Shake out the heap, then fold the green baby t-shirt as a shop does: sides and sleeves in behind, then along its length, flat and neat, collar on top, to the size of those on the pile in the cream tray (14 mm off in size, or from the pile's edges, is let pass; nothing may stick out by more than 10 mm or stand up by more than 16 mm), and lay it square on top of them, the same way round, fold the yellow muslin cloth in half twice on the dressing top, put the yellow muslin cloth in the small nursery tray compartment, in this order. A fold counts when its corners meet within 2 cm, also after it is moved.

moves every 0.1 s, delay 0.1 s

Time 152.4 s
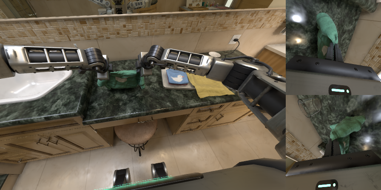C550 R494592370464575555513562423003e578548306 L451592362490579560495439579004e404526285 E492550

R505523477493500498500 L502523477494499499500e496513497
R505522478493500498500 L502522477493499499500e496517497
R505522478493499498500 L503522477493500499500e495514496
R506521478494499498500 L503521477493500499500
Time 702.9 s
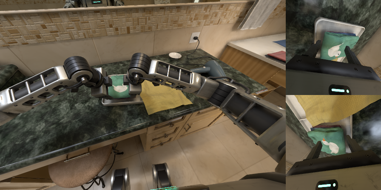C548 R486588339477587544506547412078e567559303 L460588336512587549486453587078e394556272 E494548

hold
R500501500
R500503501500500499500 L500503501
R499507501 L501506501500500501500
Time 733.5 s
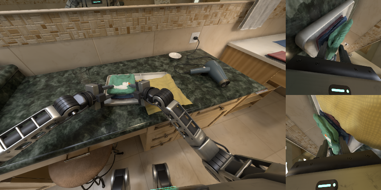C548 R485592344436542565513588455044e565598260 L461592342547542578502412547043e389574244 E494548

R499495502 L500495502498500500503
R500497500498500499500 L500498500498500500500
R500498497498500499504 L501499498498500499500
R501499495498500500500 L501499495498500499500
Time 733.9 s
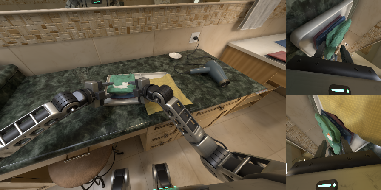C548 R484591344437545563514587453049e564598262 L461591342547544576502413549046e388573245 E494548

R501500493498500500500 L501499494498500500503
R501501493497501500500 L501500493497500500500
R500500493497500500503 L500500493497500500500
R501500493498500500500 L500500492498500500500
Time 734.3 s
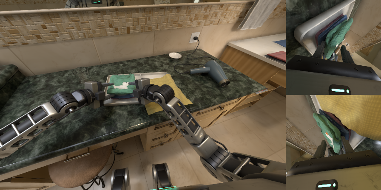C548 R485590341437547562513585449051e563598261 L461590339547547575502415552049e388572244 E494548

R501500492498500499500 L501500492498500500500
R501500492498501499500 L501501492498499500500
R501501492498501499500 L501501492498499500503
R501501493498501499500 L501500493497499500500
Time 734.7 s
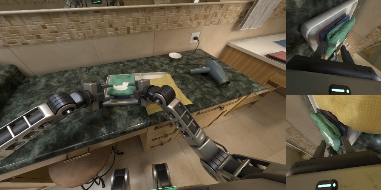C548 R485590338438549561514584447051e563599259 L461591336547549574501416555049e387572242 E494548

R500500494497501499500 L501499495497499500500e497496502
R500498496494502499500e497498506 L501498496495499500500
R500495497492502498500e493496511 L500496496492498501500
R500493497491503497500e489496513 L500494496490497501500
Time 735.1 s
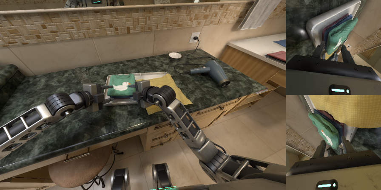C548 R485590336440554559514580441051e561598261 L462590334545554571501420560052e386570244 E494548

R500494497492503497500 L501494497491497501500
R501496498495502498500 L501496499494498500500
hold
R500500500 L500500500500500500500
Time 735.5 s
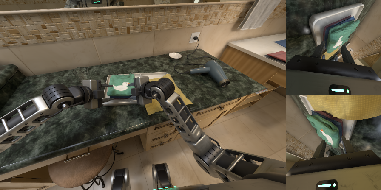C548 R485588334444562556514573433051e558597264 L462588333542562566499427568052e387569248 E494548

hold
R500500501499500500500 L499500500500500500497
R501498502497501498500 L498498502497499501500
R502495503494503496496e498492518 L497495503493497502500
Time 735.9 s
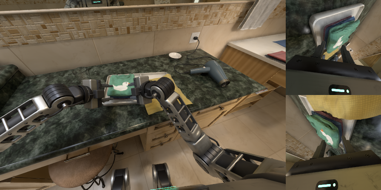C548 R485588335444562555514572432051e557597265 L462588333542562566499427569049e387569249 E494548

R504493504492504495500e500487527 L497493503490496503500
R505493504490505494492e501484530 L496492503489495504494
R505493505489505493500e499481531 L495492504489495504500
R504492506489506493497e497479531 L494493504488494504496
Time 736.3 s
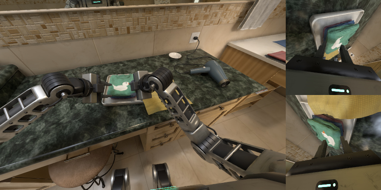C548 R487585336453573550515562423043e557590278 L460585334535573559498438578043e390567257 E494548

R503495505489506493500e497478529 L495495504487494504500
R502497505489505493494e497478526 L496497504487495505495
R501499505488504493500e496477524 L496500505487495505500
R499501506487504493493e493477523 L497502506486495505492
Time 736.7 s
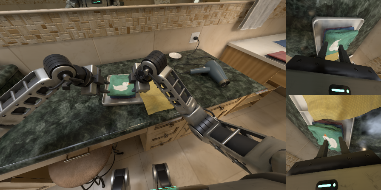C548 R488583339465585540514547413034e556581289 L458583336525585546494453588034e395564267 E494548

R498503507485504493500e491475522 L499502506484495506500
R498503508484504493493e490473521 L500502506483496506494
R498502507485504493500e489472519 L500502507484496505500
R498502506486503493500e489473517 L500503506484496505497
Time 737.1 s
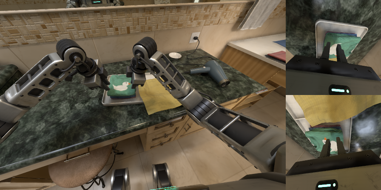C548 R488584342477595521513525404020e551569298 L457584338516595526491475596020e403559278 E494548

R499502506488502494500e491475514 L500503505486498504500e515486518
R499503505490501495500e494479511 L500503504489499503500e509485514
R499506503492501497500e496486507 L499506503492499501500e506490509
R499509502493500499497e498492504 L500509502493500500500
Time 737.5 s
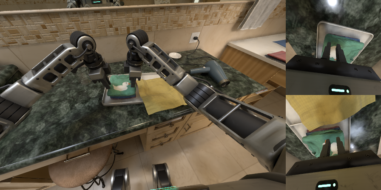C548 R487585344486599505511507401020e548560303 L457585341510599508489493599017e408554284 E494548

R500512501495500500500e500496502 L500512501495500499500
R500513501497500500500e502499500 L500513501497500499500
R500513500 L500513500
R500511500 L500512500
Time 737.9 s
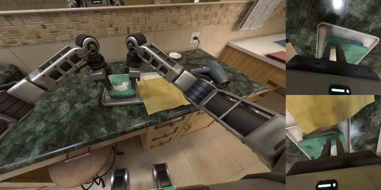C548 R487590344486599499511500401017e549560303 L457590341511599501489500599017e410555285 E494548

R500510500 L500510500
R500510500 L500510501
R500510500 L500509500
R500508500 L500508500
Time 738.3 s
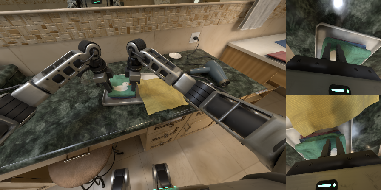C548 R487595344486599499511500401017e549562302 L457595341511599501489500599017e410557284 E494548

R500506500 L500506500
R500504501 L500504500
L500502500
R500501500
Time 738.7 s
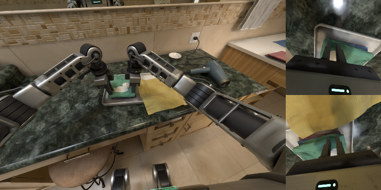C548 R487597345486599499511500401017e549562302 L457597341511599501489500599018e410558284 E494548

hold
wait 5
R500496500 L500497500
R500492500 L500492500
R500488501 L500488501
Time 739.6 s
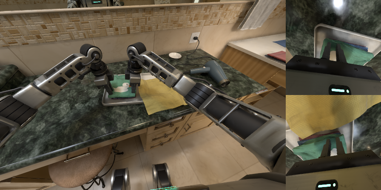C548 R487596344486599499511500401017e549562302 L457596341511599501489500599017e410557284 E494548

R500487501 L500487501
R499487500 L500488500
R499488501 L500488501
R499489506 L499488506
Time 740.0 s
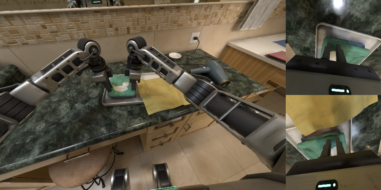C548 R487591345486599499511500401017e549559304 L457591341511599501489500599017e410555285 E494548

R499491511 L499490512
R498492516 L499493516
R498494519 L498495518
R498499519500500500500 L498499518
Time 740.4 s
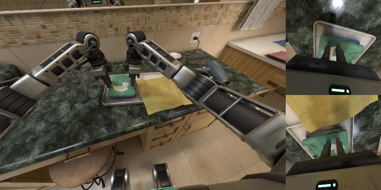C548 R486587350486599499511500401017e545553305 L457587346511599501489500599017e413551288 E494548

R498504516 L499504517
R497508513 L500508514
R498510510 L500510511
R499512506 L500511506
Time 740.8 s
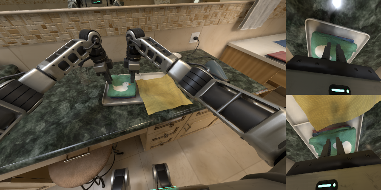C548 R485589356486599498511500401017e541550306 L456589353511599501489500599017e418550291 E494548

R500512503 L500512502
R500513500 L500513500
R500513500 L500513500
R500511500 L500511501
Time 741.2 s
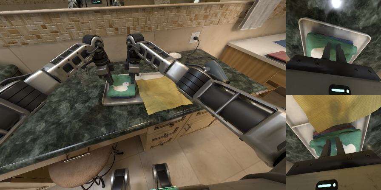C548 R485594357486599498511500401017e540552305 L457594354511599501489500599017e418552290 E494548

R500507500 L500508500
R500504500 L499504500
L499501500
R500498500 L500498500
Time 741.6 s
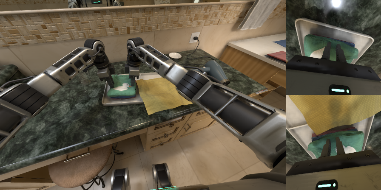C548 R485597358486599499511500401017e540552305 L456597354511599501489500599017e418553290 E494548

R500495500 L500494500
R500490501 L500490500
R500487501 L500488501
R500486500 L500487501
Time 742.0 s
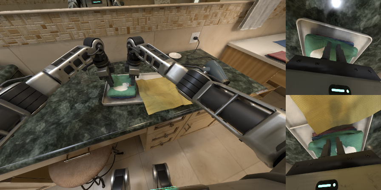C548 R485594358486599499511500401017e540551305 L456594354511599501489500599017e418551290 E494548

R500487501 L500487501
R499488505502500500500 L500487505502500501500
R498489509504500500500 L500489509504500501500
R498492513505500501500 L499492513505500501500
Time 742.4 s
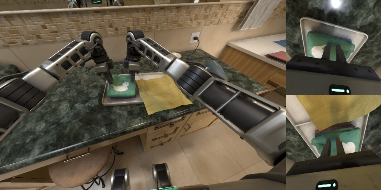C548 R485588359486599500511502401017e540548306 L456588356510599503489498599017e418548291 E494548

R497495516506500501500 L498495516506500500500
R497499517506501501500 L499499517506500500500
R497503516505501500500 L499504516505499501500
R499508513504500500500 L499508513504499501500
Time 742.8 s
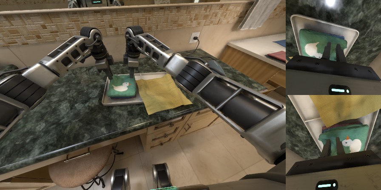C548 R484587366485598508510510401017e537545306 L456587362510599511489490599017e420547293 E494548

R499510510503500500500 L499510510503500500500
R499511506502500501500 L500511506
R499511503 L500512503
R500513501 L500513501
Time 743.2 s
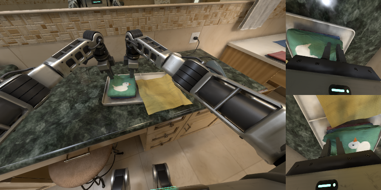C548 R483591369484598512510514402017e536545306 L456591366509598515488487598017e422548293 E494548

R500513500 L500512500
R500510500 L500510500
R500507500 L500507500
L500504500
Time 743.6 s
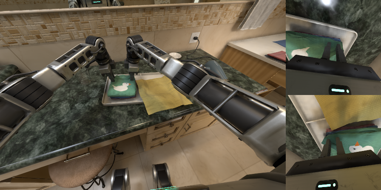C548 R483596369484598512510514402017e536547305 L456596366509598515488486598017e422550292 E494548

R500502500
hold
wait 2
R500496500 L500496500
R501491500 L499491500
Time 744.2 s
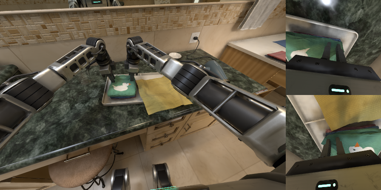C548 R483596369484598512510514402017e536547305 L456596366509598515488486598017e422550292 E494548

R501487500 L499487500
R500486500 L500485500
R500486500 L500486500
R501488499 L500488499
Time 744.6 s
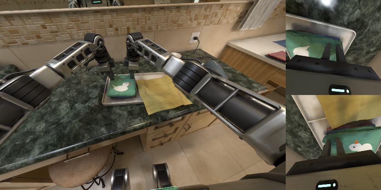C548 R483591369484598512510514402017e536545306 L455591366509598515488486598017e422547293 E494548

R502490498500500502500 L499490498501500498500
R503492497500500504503 L498491496501500496503
R505494494499500508500 L496494493501501492500
R507494492499499511503e526521499 L495494490502501488506
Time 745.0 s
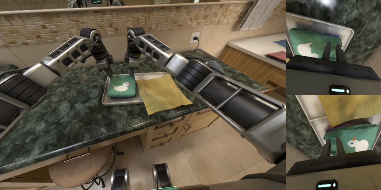C548 R484587368480597512510514402020e542547307 L455586365513598516488486598020e417548291 E494548

R509494490499499514500 L493495488503501485500
R510494489499499516503 L493494487503501483500
R512494488499499517500 L493494486503501482500
R512494488499499517500 L493493486503501482505
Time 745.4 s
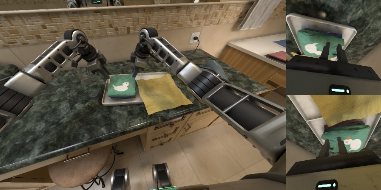C548 R488584364460591511508515401026e556558304 L452584360535592520486485598023e406554283 E494548

R511494489499499516500 L492494487503501483500
R509495490499499515504 L493495488503501485500e486515481
R508496491499499512500 L494495490502501487500e490513484
R507496493500499509500 L495496492502501490500
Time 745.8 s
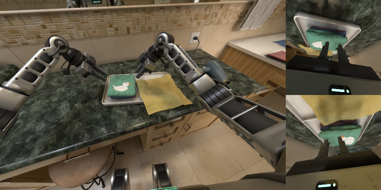C548 R493581359440579509506516401030e565567299 L449581354556580523483484597028e399560275 E494548

R503498497500499506500 L497498496501501494500
R501500499
hold
hold
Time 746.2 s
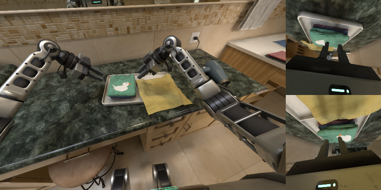C548 R494580358434575509505516401030e567568298 L448580353562575523483484597028e398561273 E494548

hold
hold
R504500499503499496500 L503499498502500504500
R509499499505499493500 L506499497504501508500
R513498499507498491500 L507498497505501510500
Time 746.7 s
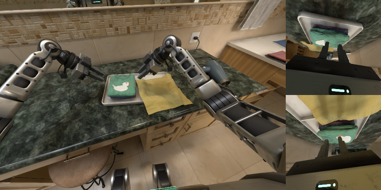C548 R496580358438578511507519402030e568568298 L449580352558578525485480597028e398561273 E494548

R514498499508498490500 L507499497505501512500
R515498498508498488500 L507498496505502514500
R516498498508498486500 L508497496505502515500
R517498499509497485500 L509497496506502516500
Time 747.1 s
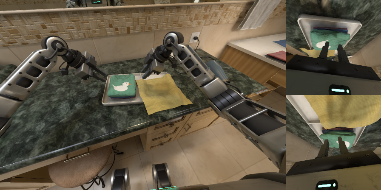C548 R502579357452586519515529405030e572565299 L452579351542585530492471595028e398558274 E494548

R518497498509497485500 L510497496506502517500
R519497498509496484500 L511497495506503517500
R520496498509496484500 L511496494506503518500
R520496498509496484500 L511496494505503518500
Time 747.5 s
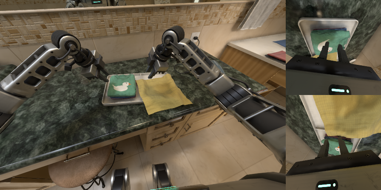C548 R511578356471591529527537411030e576561300 L457578348521591537504461592028e401555278 E494548

R521496497509495484500 L512496494505504518500
R521497497508495484500 L512496494505504517500
R521496497508494484500 L512496494504504517500
R520496496507494485500 L513496494503505516500
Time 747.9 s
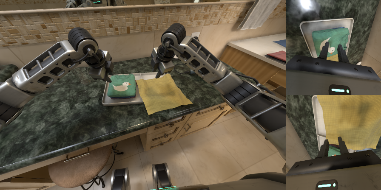C548 R519576355491591540543540419030e581557300 L462576346499590543520458588028e406551284 E494548

R521497496506494486497e516486499 L515496493503505515500
R520497496505493487500e517485498 L515497492502506513500e515488512
R520497495504492489500 L516497492502507512500e513482512
R519498494503491491500 L516498493501507510500e511481511
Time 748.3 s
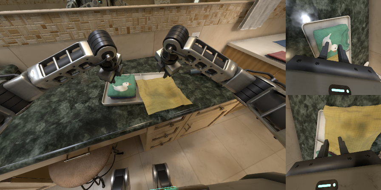C548 R528575353503588547558536427030e588553299 L468575343485587547536460584028e413546289 E494548

R519499494503491492500 L517499492500508508500e512481510
R518500493502490493500 L518500491499509507500e510482508
R519501492501489494500 L520501491499510506500e512483508
R520502492500487494500 L522502490498511506500e515487508
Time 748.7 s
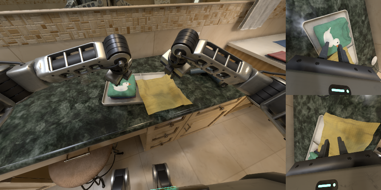C548 R536575350505586550572531438027e596551294 L476575339482585549551465579028e417539293 E494548

R521503491500486494500 L523503489498512506500e517493507
R522503490500485494500 L524504489497513507500e518491507
R522504489500484493500 L525505489497514507500e519487507
R522506488500484493500 L526506488498514507500e519489506
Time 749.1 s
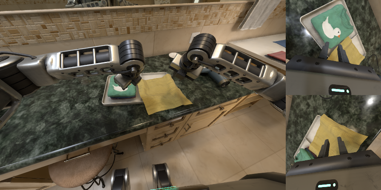C548 R546577346502586551587524456027e607549286 L486576334482585549568474568028e425534296 E494548

R521507488501484493500 L525506487498514507500
R520507488501484493500 L524506487498514507500
R518508488501484493500 L523508487498514507500
R515507489501484494500 L521507487498513507500
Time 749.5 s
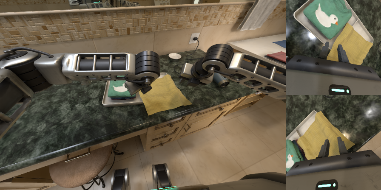C548 R554581340499585553597514479027e616546275 L497580329484585551583484553028e434534298 E494548

R513507489502485495500 L518508487499512506500
R511510489502486495500 L516510487500511505500
R510513489503486496500 L515513486501511505500
R509517489503487496500 L514516486501511505500
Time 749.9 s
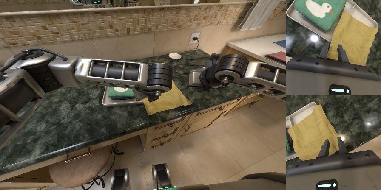C548 R559585336493583555600508501027e623542265 L504585323485583553592492538028e440535299 E494548

R508519489504487497500 L514519485502510505500
R507519490504487497500 L513520486503509504500
R506519490504488498500 L512519487503509504500
R505516492504490498500 L509516489502508504500
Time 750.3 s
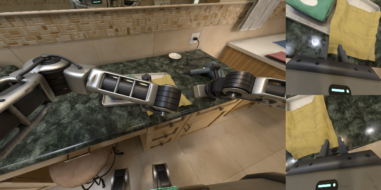C548 R562593331486580558598503520027e627538256 L510593317487580558597498524028e446538299 E494548

R504513494503492498500 L507513492502506503500
R502507496502496499500 L504508495
hold
R500500500500500500500
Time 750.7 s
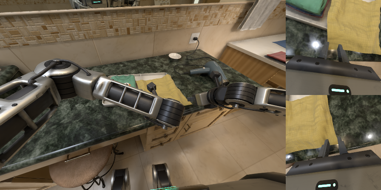C548 R563597329483579559596500527027e628536253 L511597315488579561598500519028e449540298 E494548

hold
hold
R499504501 L500503502500499500500
R497508502 L499507503500497500500
R496511503 L499511503500495500500
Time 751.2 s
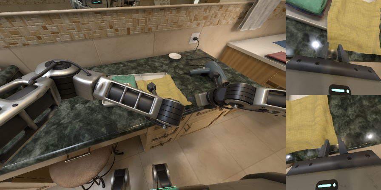C548 R563598330483579559596500527027e627537254 L511598315487579560598500521028e449540298 E494548

R496512503 L498512503500495500500
R497511502 L498512503500496500500
R497510501 L499510503500497500500
R498508501 L500508501
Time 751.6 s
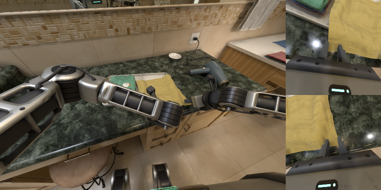C548 R561603331483579559596500527027e626541256 L511603317483579559596500527028e451543297 E494548

R500507500 L500507500
R500506500 L500506500
R500505500 L500505500
R500504500 L500504500
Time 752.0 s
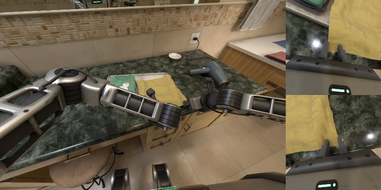C548 R561606331483579559596500527027e626542257 L511606317483579559596500527028e451545297 E494548

R500503500 L500503500
R500502500
hold
L500500500500500500497
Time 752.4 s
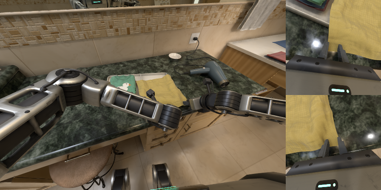C548 R561606331483579559596500527027e626542257 L511606317483579559596500527028e451545297 E494548

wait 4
L500501500
R500502500 L500501500500500500503
R500503500 L500502500
L500503500
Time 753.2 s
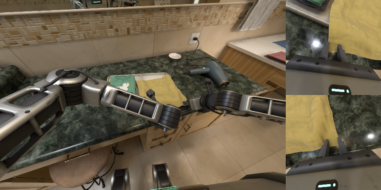C548 R561606331483579560596500527027e626542257 L511606317483579559596500527028e451545297 E494548

hold
hold
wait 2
R500503500499500500497 L501502500499500500495
R499502500499500500492 L501501500499500500490
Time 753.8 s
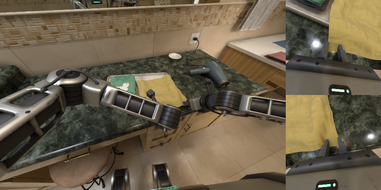C548 R561606331483578560596500527026e626542257 L511606317483579559596500527023e451545297 E494548

R498502499 L502501501
R498502499500500500496 L502501501500500500497
R497502499 L503501501
R497502499499500500495 L503501501500500500495
